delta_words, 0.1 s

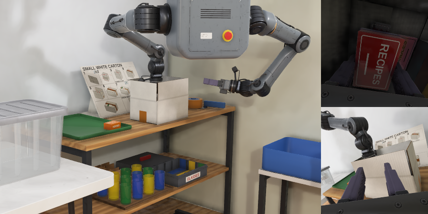R 238 339 2515, -97 -14 20, 17 16 97, 40. L -19 477 2523, 0 100 0, 63 0 77, 70. Base. Camera 551, 0 19 98, 100 -1 0

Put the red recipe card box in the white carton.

R right 0 tipaway 0 L up 1 tipaway 0 open 15 B500500500
